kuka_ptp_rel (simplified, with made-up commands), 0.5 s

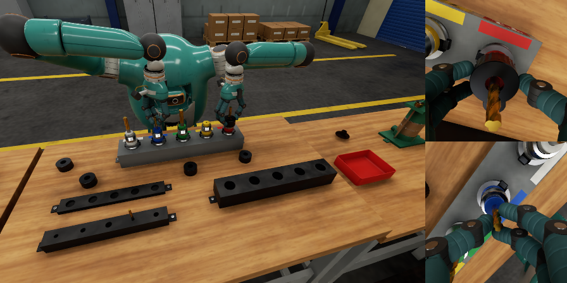R joints 138 57 -85 123 -62 86 50, 348 -74 152, -1 -8 -100, -74 -67 6, 0, tips 0 -9 145, 12 11 148, -12 3 144. L joints 107 80 -58 135 -70 95 -170, 351 191 123, 1 0 -100, -30 95 0, 42, tips 0 30 145, 12 -30 147, -12 -29 147. Torso joints 408. Base. Camera 969 -61 549, -74 22 -63, 26 96 3

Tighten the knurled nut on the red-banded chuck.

R: PTP_REL {A1 2.09, A2 0.62, A3 1.82, A4 -2.15, A5 3.05, A6 2.88, A7 -1.31}
R: GRIP(14.2)
R: SET_thumb({thumb_x 0.0, thumb_y -6.1, thumb_z 0.2})
R: SET_index({index_x 0.0, index_y 5.5, index_z -0.7})
R: SET_middle({middle_x 0.0, middle_y 9.7, middle_z 2.1})
L: PTP_REL {A1 3.39, A2 1.06, A3 -3.95, A4 0.51, A5 0.48, A6 -2.14, A7 53.55}
L: GRIP(54.1)
L: SET_thumb({thumb_x 0.0, thumb_y 6.7, thumb_z 0.2})
L: SET_index({index_x 0.0, index_y -4.5, index_z 0.2})
L: SET_middle({middle_x 0.0, middle_y -5.5, middle_z 0.2})
